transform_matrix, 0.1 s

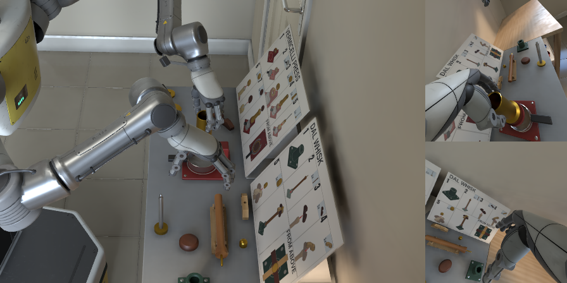R 663 -301 343, 0 0 -100, 100 0 0, 104, tips 9 -10 133, 25 112 135, 7 113 135, -11 113 131. L 611 65 181, -1 1 -100, -69 72 2, 52, tips 13 -17 134, 26 -85 136, 6 -85 135, -11 -44 71. Camera 816 -1324 1397, -9 73 -68, 98 17 5
right matrix: -0.001 1.000 -0.003 0.663 1.000 0.001 0.001 -0.301 0.001 -0.003 -1.000 0.343; gripper: 0.104; thumb: 0.009 -0.010 0.133; index: 0.025 0.112 0.135; middle: 0.007 0.113 0.135; ring: -0.011 0.113 0.131
left matrix: -0.720 -0.694 -0.013 0.611 -0.694 0.720 0.015 0.065 -0.001 0.020 -1.000 0.181; gripper: 0.052; thumb: 0.013 -0.017 0.134; index: 0.026 -0.085 0.136; middle: 0.006 -0.085 0.135; ring: -0.011 -0.044 0.071

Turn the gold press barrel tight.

right matrix: -0.001 1.000 -0.001 0.663 1.000 0.001 0.000 -0.300 0.000 -0.001 -1.000 0.343
left matrix: -0.350 -0.937 -0.001 0.612 -0.937 0.350 0.003 0.065 -0.002 0.002 -1.000 0.181; thumb: 0.013 -0.016 0.134
